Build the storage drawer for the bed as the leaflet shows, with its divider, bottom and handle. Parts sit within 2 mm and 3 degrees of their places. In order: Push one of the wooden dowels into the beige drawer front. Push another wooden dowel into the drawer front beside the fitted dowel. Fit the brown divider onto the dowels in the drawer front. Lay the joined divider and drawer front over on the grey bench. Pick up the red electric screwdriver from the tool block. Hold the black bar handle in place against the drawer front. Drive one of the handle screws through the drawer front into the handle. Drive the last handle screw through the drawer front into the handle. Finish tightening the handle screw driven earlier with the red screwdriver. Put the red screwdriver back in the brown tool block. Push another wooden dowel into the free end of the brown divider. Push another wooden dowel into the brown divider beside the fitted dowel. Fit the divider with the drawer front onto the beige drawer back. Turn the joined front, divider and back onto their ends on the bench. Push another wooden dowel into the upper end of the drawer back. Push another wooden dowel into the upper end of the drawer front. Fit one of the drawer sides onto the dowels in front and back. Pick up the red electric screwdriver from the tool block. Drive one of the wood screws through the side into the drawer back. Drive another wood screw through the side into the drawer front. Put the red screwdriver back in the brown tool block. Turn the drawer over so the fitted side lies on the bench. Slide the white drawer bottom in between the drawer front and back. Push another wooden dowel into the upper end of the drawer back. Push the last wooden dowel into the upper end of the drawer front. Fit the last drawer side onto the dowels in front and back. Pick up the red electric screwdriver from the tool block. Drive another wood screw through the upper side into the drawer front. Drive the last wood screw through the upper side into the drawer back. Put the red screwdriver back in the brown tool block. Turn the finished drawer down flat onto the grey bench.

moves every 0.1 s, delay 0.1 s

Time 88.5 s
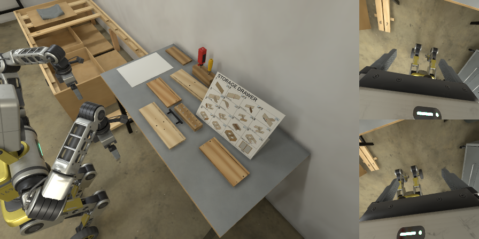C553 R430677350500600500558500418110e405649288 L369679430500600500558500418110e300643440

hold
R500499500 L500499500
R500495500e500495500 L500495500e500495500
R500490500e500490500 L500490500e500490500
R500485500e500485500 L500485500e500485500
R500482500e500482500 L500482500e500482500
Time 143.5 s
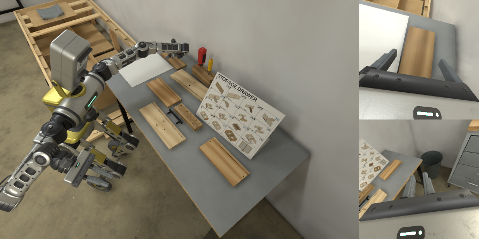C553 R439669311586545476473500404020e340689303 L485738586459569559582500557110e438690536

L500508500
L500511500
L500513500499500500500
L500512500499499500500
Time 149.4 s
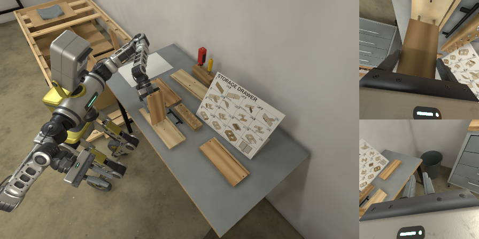C553 R439669311586545476473500404020e341690303 L468711427541571443581500558093e440674530

L500507500
L501506500
L501507500
hold
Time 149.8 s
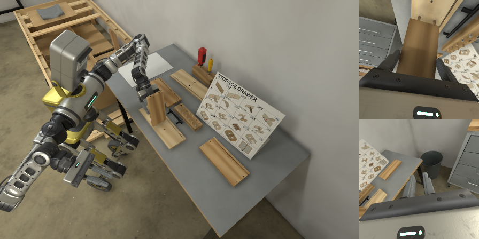C553 R439669311586545476473500404020e341690303 L468712427542570442581499558093e440675530

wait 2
L501508500
L501509500
L501510501
hold
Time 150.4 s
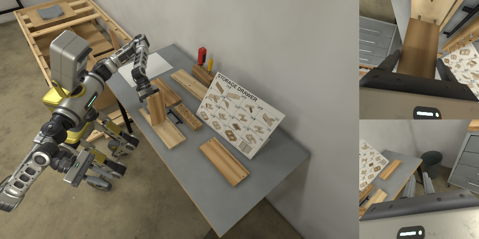C553 R439669311586545476473500404020e341690303 L468712426542569442581499558093e440675530

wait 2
L501508501
L501505501
L501501501
L500496501e500493496
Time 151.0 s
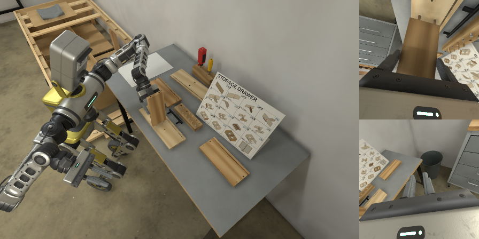C553 R439669311586545476473500404020e341690303 L468712426542569441582500558093e440675531

L500493501e499492498
L500492500
hold
L500498500
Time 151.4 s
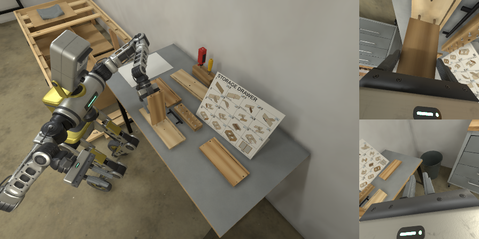C553 R439669311586545476473500404020e341690303 L468710427541571443581500558093e440673530

hold
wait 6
L501500501
L502502501499500499500
L502504502498500499500
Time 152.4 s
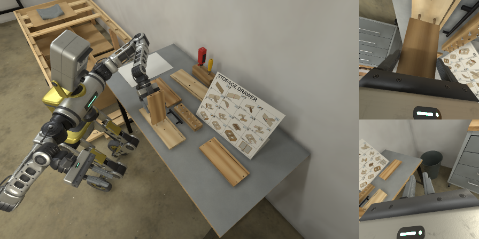C553 R439669311586545476473500404020e341690303 L469710427541571443581500558093e440673530

L502505502
L501506501
L500506500
L500505500
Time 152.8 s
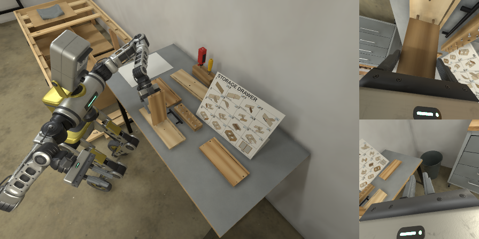C553 R439669311586545476473500404020e341690303 L469712427542570442581500558093e439675531

L500504501
hold
hold
hold
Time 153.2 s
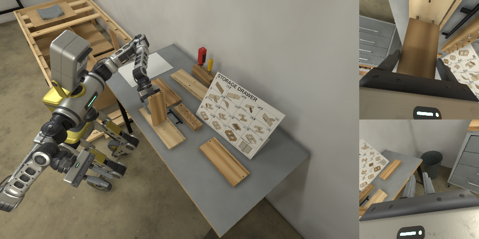C553 R439669311586545476473500404020e341690303 L469713427542569441581500558093e439676532

L500503500
L500504500
L500505500
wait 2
L500506500
L500509500
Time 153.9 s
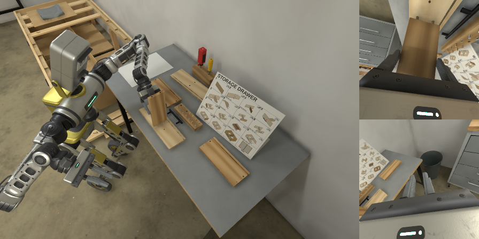C553 R439669311586545476473500404020e341690303 L469713427542569441581500558093e439676532

L500512500
L500515501
L500516501
L500516501
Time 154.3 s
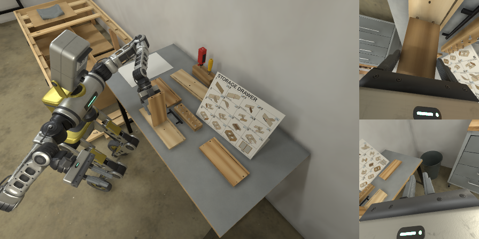C553 R439669311586545476473500404020e341690303 L469715427543568440581500558093e439677532

L500516501
hold
hold
L500511501
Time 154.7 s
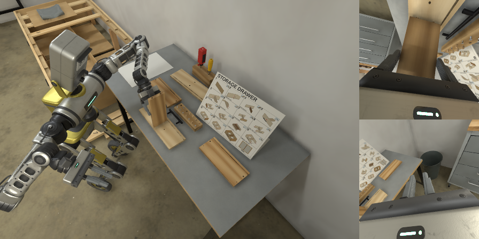C553 R439669311586545476473500404020e341690303 L469715427544567440581500558093e439678532

L500508501
L500505501
L500503501503500502518
L500502501502500502500
hold
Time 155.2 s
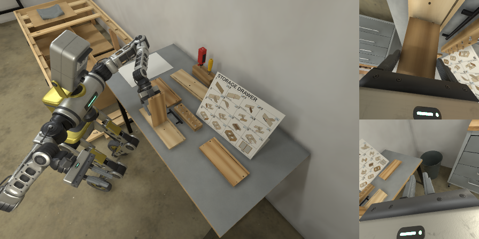C553 R439669311586545476473500404020e341690303 L469716428543569441581500558110e440677532

hold
L499499500
L497496503
L494491508
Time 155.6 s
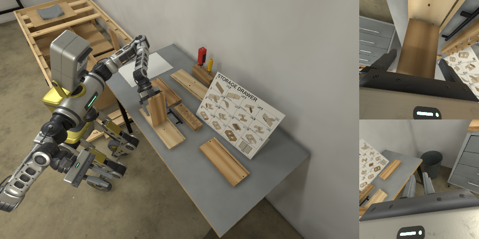C553 R439669311586545476473500404020e341690303 L469715428542569441581500558110e439677532

L490485514
L488480517
L489482515e484495513
L493488510e489496508
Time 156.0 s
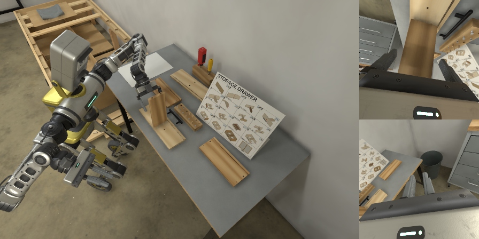C553 R439669311586545476473500404020e341690303 L465709434542569441581500558110e433676538

L496494505
hold
hold
hold
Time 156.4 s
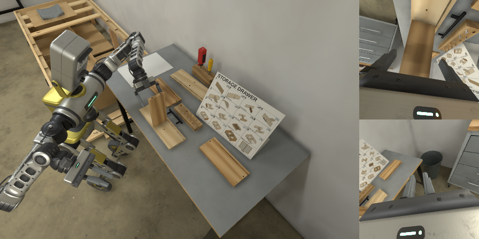C553 R439669311586545476473500404020e341690303 L463706436542569441581500558110e432676539

R500499500 L501499500
R500495500e499494500 L500495500e501495500
R500488500e499487500 L500489500e501488500
R500483500e498481500 L500483500e500482500
R500479500e500477500 L500478500e500478500
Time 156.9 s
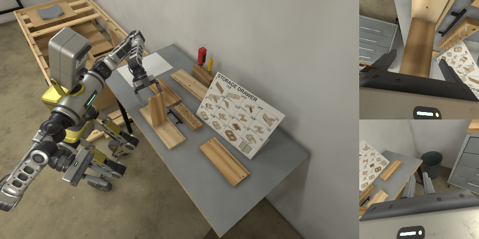C553 R439664311586546476473500404020e341685303 L463702436542569441581500558110e432671539

R500473500e503476500 L500473500e500475499
R500471500e506476499 L500471500e500474499
R500473500e504477499 L500473500e500475499
R500477500e500477500 L500477500e500477500
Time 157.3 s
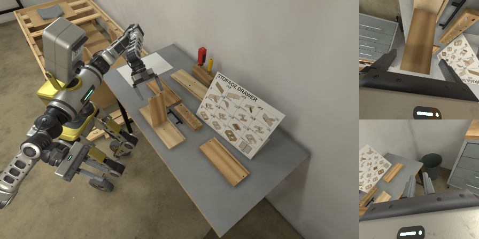C553 R439652311586546476473500404020e343675303 L463690435542569441581500558110e432660539

R500477500e500476500 L500477500e500477500
R500478500e499476500 L500478500e500477500
R500478500e499477500 L500478500e500477500
R500477500e500477500 L500478500e500477500
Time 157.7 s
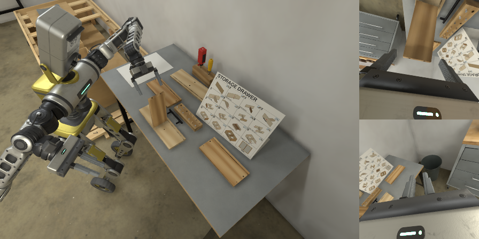C553 R439643311586546476473500404020e342665303 L463680435542569441581500558110e432651539

R500477500e500477500 L500477500e500477500
R500478500e500477500 L500477500e500477500
R500478500e500477500 L500477500e500478500
R500478500e499477500 L500479500e500478500
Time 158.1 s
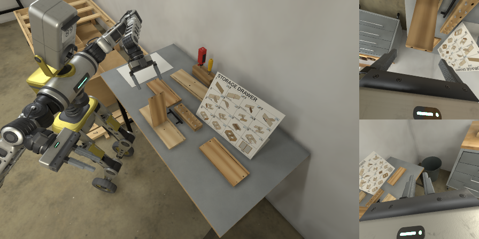C553 R439633311586546476473500404020e342655303 L463670435542569441581500558110e432641539

R500478500e498477500 L500480500e500478500
R500482500e495477501 L500482500e500479500
R500487500e494480501 L500486500e500483500
R500493500e496488501 L500493500e500490500
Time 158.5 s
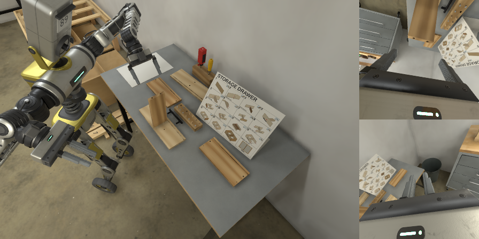C553 R439625311586546476473500404020e341646303 L463663435542569441581500558110e432632539

hold
hold
L500499500
hold
